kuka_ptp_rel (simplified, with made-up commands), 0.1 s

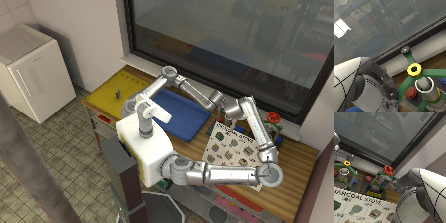R joints 81 66 -39 116 -104 101 -117, 532 -178 1255, 0 0 -100, 100 0 0, 104, tips 9 -10 133, 25 112 135, 6 113 135, -11 113 131. L joints 80 41 -80 106 51 -96 114, 690 102 1034, 0 0 -100, -85 -53 0, 19, tips 16 -37 133, 25 -73 135, 6 -71 134, -11 -43 68. Torso joints 774. Base. Camera -335 -732 2407, 39 55 -74, 81 -58 -1

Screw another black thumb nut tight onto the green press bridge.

L: PTP_REL {A1 -0.52, A2 1.59, A3 -0.10, A4 1.15, A5 -1.37, A6 3.93, A7 -4.74}
L: GRIP(3.9)
